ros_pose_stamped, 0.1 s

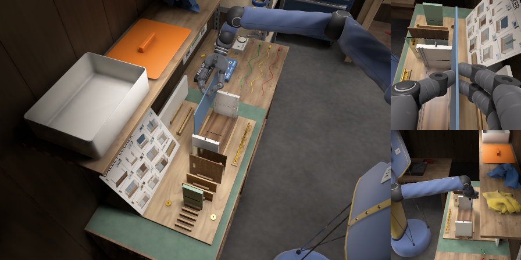R 862 -335 343, 2 69 -72, 100 3 5, 0, tips 0 -10 176, 15 10 177, -15 10 177. Base. Camera 467 570 1332, 28 -54 -79, -90 -44 -1
pose: {position: {x: 0.8617, y: -0.3350, z: 0.3426}, orientation: {x: -0.640, y: -0.671, z: -0.278, w: 0.251}}
gripper: {position: 0.0000}
thumb: {thumb_x: 0.0000, thumb_y: -0.0103, thumb_z: 0.1756}
index: {index_x: 0.0152, index_y: 0.0097, index_z: 0.1775}
middle: {middle_x: -0.0152, middle_y: 0.0096, middle_z: 0.1775}
base: {forward: 0.0000, left: 0.0000, turn_left: 0.000}

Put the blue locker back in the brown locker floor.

pose: {position: {x: 0.8615, y: -0.3374, z: 0.3370}, orientation: {x: -0.641, y: -0.667, z: -0.283, w: 0.253}}
thumb: {thumb_x: 0.0000, thumb_y: 0.0141, thumb_z: 0.1622}
index: {index_x: 0.0152, index_y: -0.0104, index_z: 0.1674}
middle: {middle_x: -0.0152, middle_y: -0.0104, middle_z: 0.1674}
base: {forward: -0.0001, left: 0.0000, turn_left: 0.000}
